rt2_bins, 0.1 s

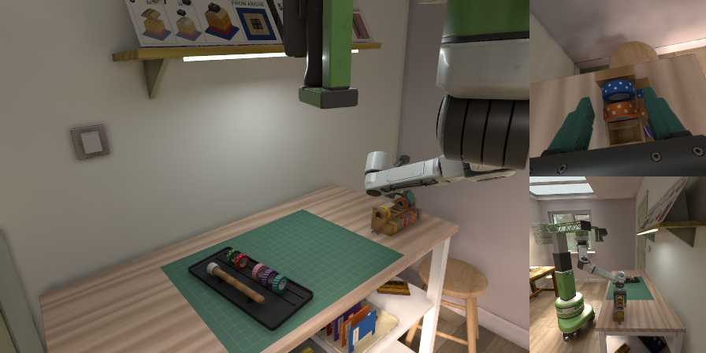R 955 -309 90, 31 -64 -70, -90 -44 0, 62. Base. Camera -29 368 582, 93 -17 -33, -20 -98 -5

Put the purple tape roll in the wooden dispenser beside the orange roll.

0 123 138 138 128 130 130 86 128 128 128
